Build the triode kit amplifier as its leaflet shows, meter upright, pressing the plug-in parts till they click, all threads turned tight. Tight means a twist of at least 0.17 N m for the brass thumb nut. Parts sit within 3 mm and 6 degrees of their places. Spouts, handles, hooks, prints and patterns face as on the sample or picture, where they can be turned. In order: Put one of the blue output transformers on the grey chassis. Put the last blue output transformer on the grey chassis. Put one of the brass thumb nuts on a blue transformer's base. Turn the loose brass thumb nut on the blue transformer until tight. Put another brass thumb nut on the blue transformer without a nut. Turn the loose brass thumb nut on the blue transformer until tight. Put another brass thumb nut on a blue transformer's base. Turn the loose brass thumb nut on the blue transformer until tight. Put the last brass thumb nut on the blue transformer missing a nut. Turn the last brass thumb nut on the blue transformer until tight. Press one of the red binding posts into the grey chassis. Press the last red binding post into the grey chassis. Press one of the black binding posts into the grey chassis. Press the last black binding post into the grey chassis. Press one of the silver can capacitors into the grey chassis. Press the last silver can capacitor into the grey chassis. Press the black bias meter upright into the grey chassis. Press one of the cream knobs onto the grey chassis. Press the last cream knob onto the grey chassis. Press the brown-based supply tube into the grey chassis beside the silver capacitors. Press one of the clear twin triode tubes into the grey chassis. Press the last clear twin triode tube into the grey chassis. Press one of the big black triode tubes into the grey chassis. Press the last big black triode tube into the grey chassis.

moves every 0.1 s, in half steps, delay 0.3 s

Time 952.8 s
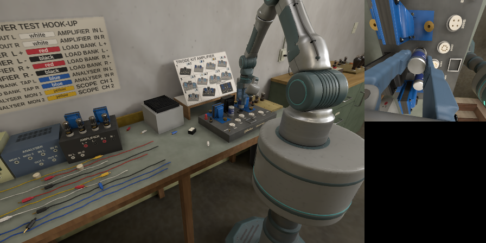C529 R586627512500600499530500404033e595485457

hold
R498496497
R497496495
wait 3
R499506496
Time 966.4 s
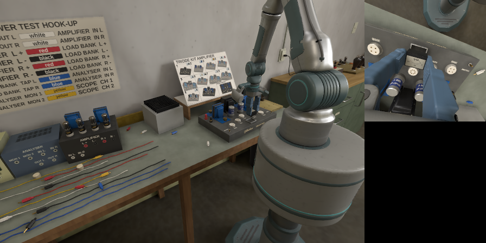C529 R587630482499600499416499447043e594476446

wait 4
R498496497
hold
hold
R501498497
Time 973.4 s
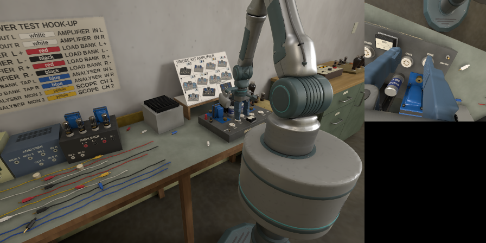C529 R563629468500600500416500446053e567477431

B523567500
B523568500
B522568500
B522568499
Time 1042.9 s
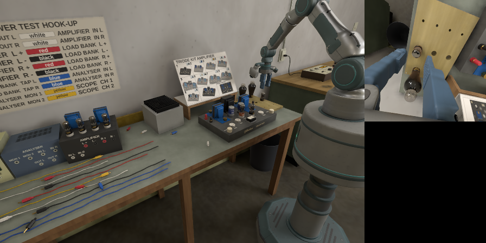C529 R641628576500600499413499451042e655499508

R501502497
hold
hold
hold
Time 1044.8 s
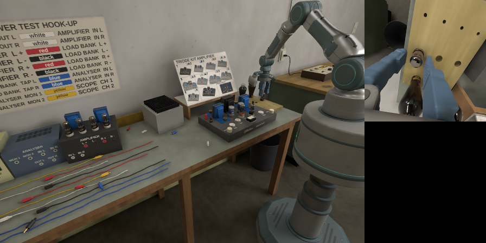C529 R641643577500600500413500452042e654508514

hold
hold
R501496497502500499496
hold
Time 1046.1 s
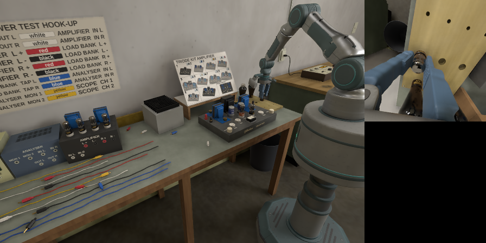C529 R642645577500600500413500452027e654509515

R499468496
R499446496
R498430494
R491412487
R481404474
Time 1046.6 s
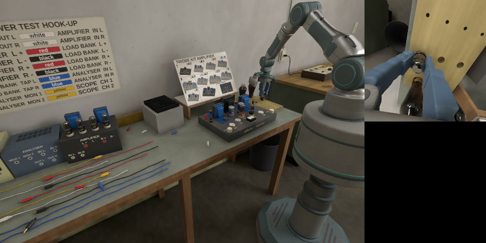C529 R642641577500600500413500452027e654507513

R467410457
R456424441500498500500
R448440429
R442452423498498501500
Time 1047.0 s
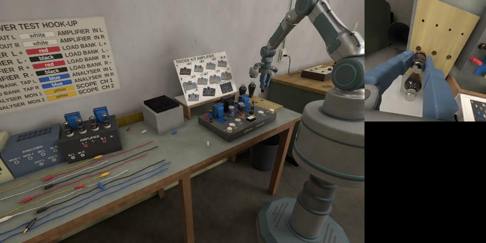C529 R639623574500600501413500452027e654496505

R438462418
R436470415
R435476413498498501500
R435480413
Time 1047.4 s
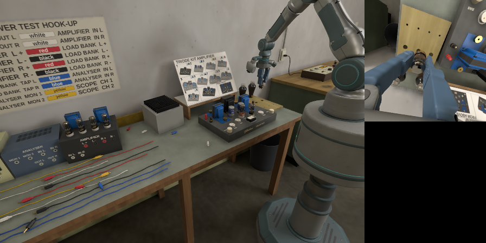C529 R627611559500600501413500450027e650484492

R433484415
R433486415
R435486413498498501500
R435484413
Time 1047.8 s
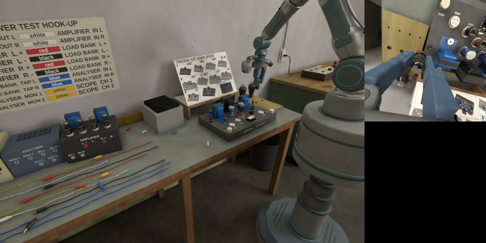C529 R614606541500600501414500450027e645477480

R435484413498498501500
R435486413
R433490415498498501500
R433494415
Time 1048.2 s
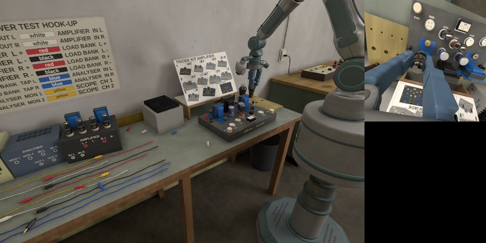C529 R600603523500600501414501449027e641472469

R435502413
R436510415
R438522421499498503500
R446536430
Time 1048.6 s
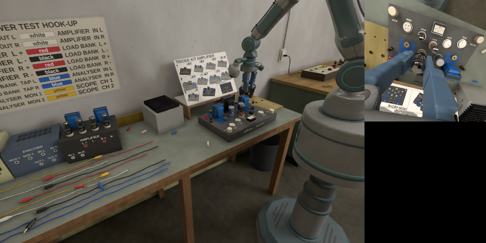C529 R586602504501600500415501448027e636470460

R459550446498498501500
R471562460
R483564478
R493560490
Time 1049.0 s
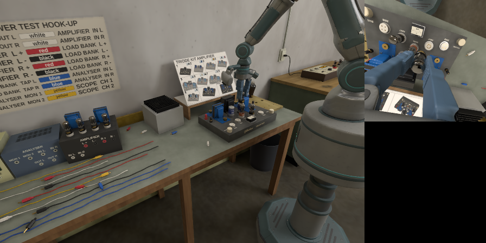C529 R574608488501600501415501447027e628472455

R501544497
R502528499
R502512499
hold
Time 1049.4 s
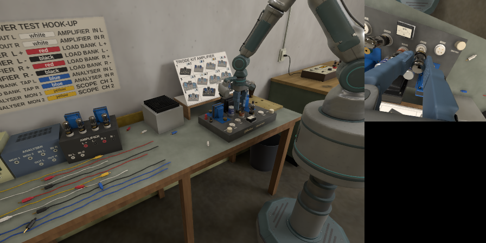C529 R570622484501600500415500447027e618478458

hold
hold
hold
hold
R504498502
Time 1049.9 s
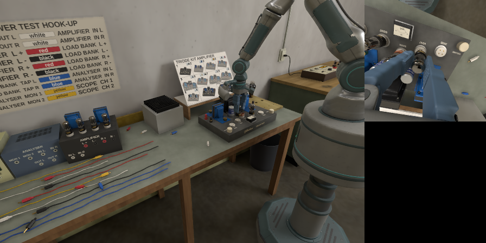C529 R570624484500600500415500447027e616480459

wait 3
R506506501
R507512500
R506514501
R503510501
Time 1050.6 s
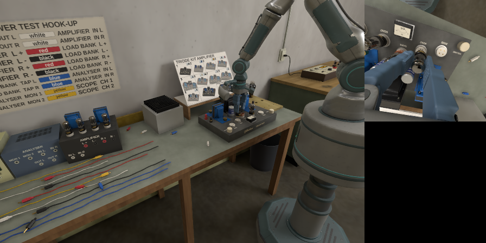C529 R571625484500600500415500447027e616480459

R503506501
R504502499
hold
R502498499
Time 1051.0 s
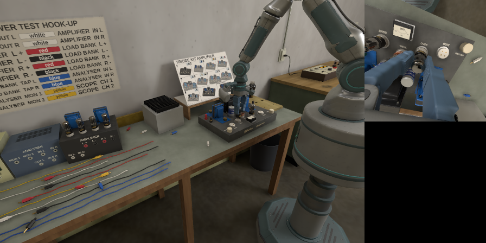C529 R571628485500600500415500447027e614482460

hold
hold
R499500498
R498502497
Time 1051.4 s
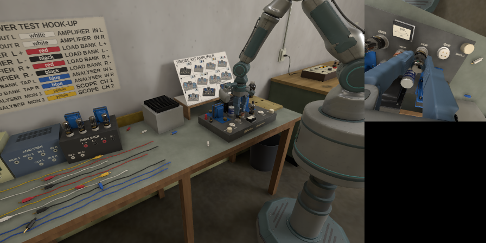C529 R572628485500600500415500447027e614482461

R499502498
R502502499
R503506501
R503508501
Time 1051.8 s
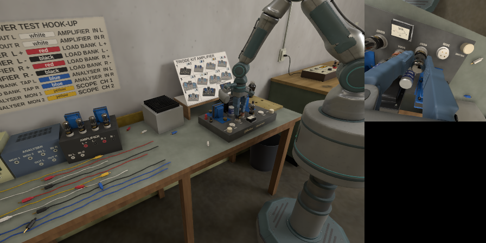C529 R571629484500600500415500447027e613482461

R502504499
hold
hold
hold
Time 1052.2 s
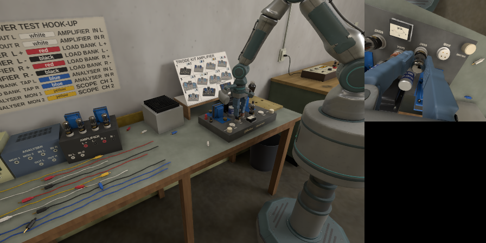C529 R571631484500600500415500447027e612483461

R503506501
R503514501
R502520499
R502522499
R500528500
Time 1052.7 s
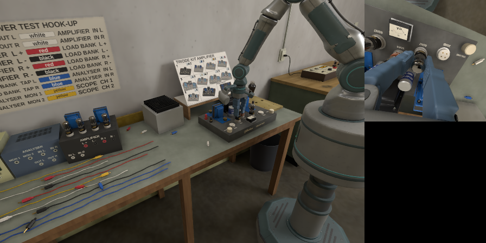C529 R571631484500600500415500447027e612484461

R500536500
hold
hold
R502520499
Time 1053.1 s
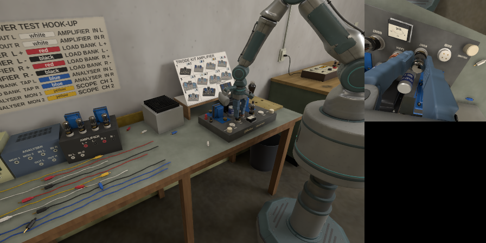C529 R571632484501600501415501447026e610485462

R502506499
R502500499
R502496499
R502494499
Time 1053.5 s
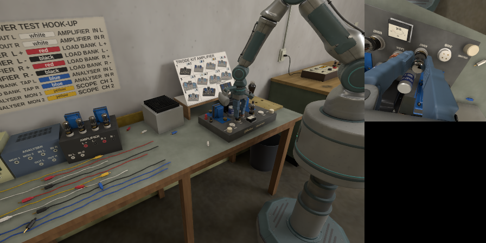C529 R571632484501600501415501447026e611485462

hold
hold
R502494499500500500511
hold
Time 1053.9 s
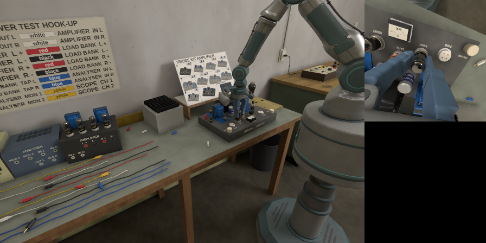C529 R571632484501600501415501447026e611485462

hold
hold
R502490499
R501480497
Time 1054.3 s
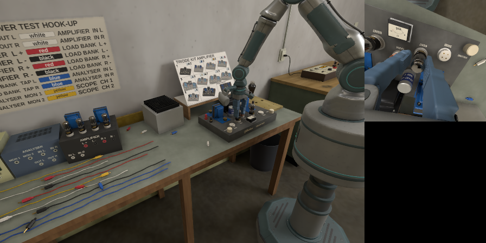C529 R571632484501600501415501447037e611484461

R502460499
R503440501
R509432518
R523438545
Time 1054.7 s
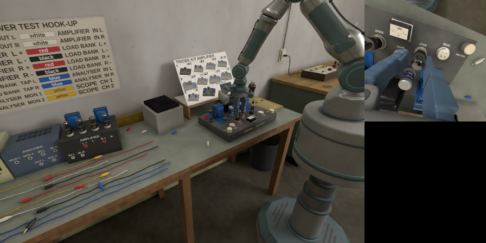C529 R571629484501600501415501447037e612483461

R535452570
R543464587
R547472596500502500538
R548478598
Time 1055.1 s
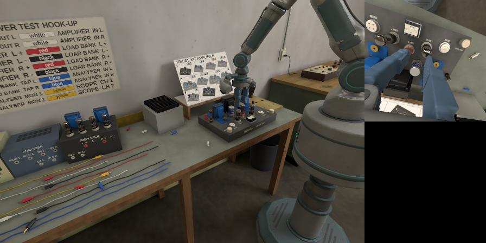C529 R574616490500600501415501447037e621477459

R550482597
R549486595
R548488598502502499500
R548488598
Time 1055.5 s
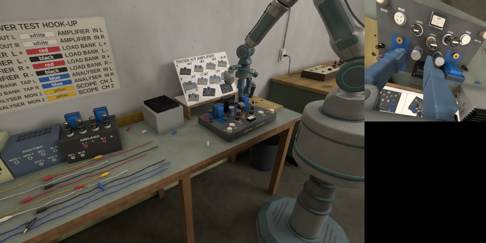C529 R583611511500600500415500448054e629476466

R548488598502502499500
R547488596
R547488596
R547488596502502499500
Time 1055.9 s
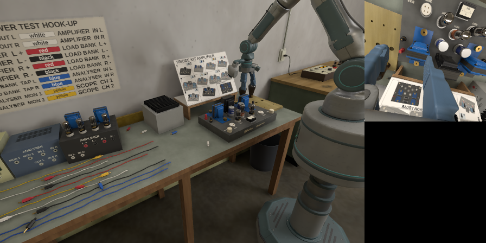C529 R593608532500600499414500449075e634478475

R547488596
R546490594
R546490594
R546492594502502499500
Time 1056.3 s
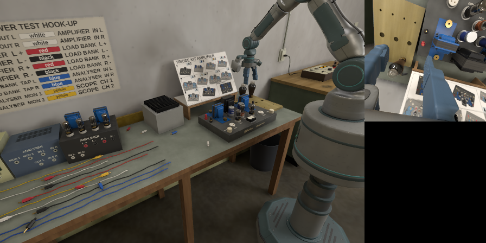C529 R603606553500600499414500450075e638483486

R546496594
R547500592503502501500
R541504583
R535510570
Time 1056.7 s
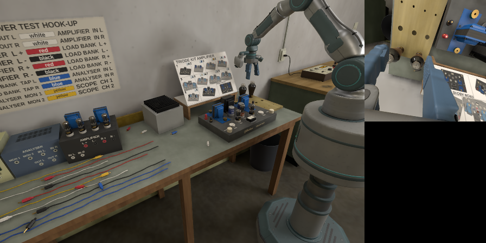C529 R612605575500600499413500450075e642491497

R524520551
R516530531502502499500
R507532514
R502528503
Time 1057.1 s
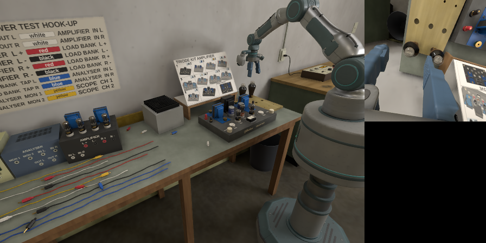C529 R621607592500600499413499451075e646502508

R502518499
R501508494
hold
R501496497
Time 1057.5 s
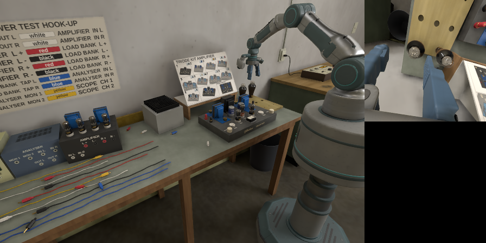C529 R622614596500600500413500451075e646509512

hold
R501500497
R498508494
R498522494
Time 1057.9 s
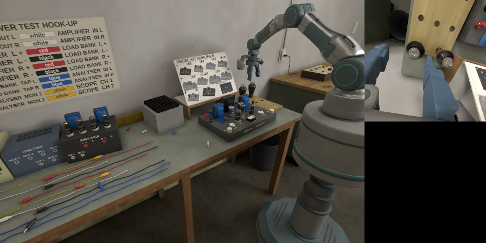C529 R622615595500600500413500451075e646509513

R499538496
R499550496
R501556497
R501554497
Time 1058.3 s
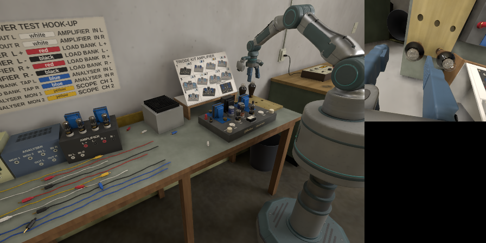C529 R622618595500600500413500451075e646510513

R501546497
R502532496
R506520498
R507508500
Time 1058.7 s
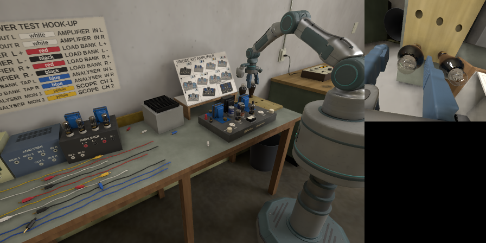C529 R622631595500600500413500451075e645516516

R504502499
R502498499
R501496497500500500496
R501496497
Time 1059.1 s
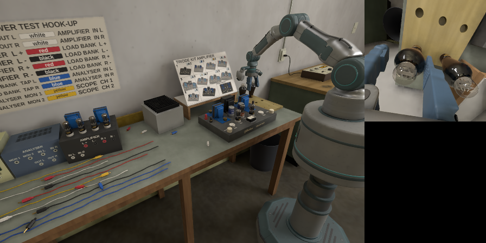C529 R623635595500600500413500452075e645519518

hold
hold
R501498497500500500460
R501498497500500500460
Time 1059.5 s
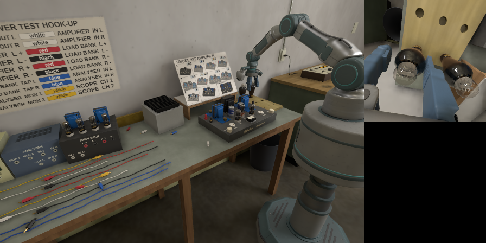C529 R623635596500600500413500452071e645519518

R501496497500500500460
R501496497500500500490
R501496497500500500490
R501496497500500500490
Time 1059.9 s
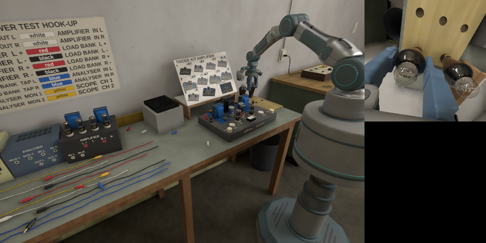C529 R623635596500600500413500452058e645519518

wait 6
R498496494
hold
hold
hold
R501484497
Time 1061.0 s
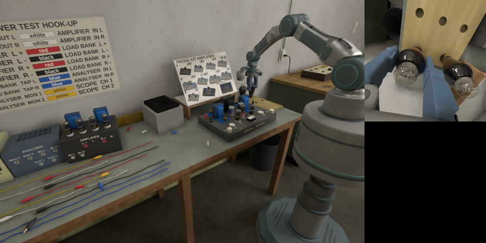C529 R623635595500600499413500452058e645519518

R499468496
R498446487
R497432473
R493430447502498499500
R487438420
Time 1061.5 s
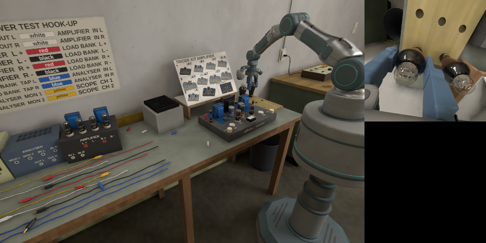C529 R623632595500600500413500452058e645518517

R484448400500498500500
R483458396
R484468393
R483474391497498499500
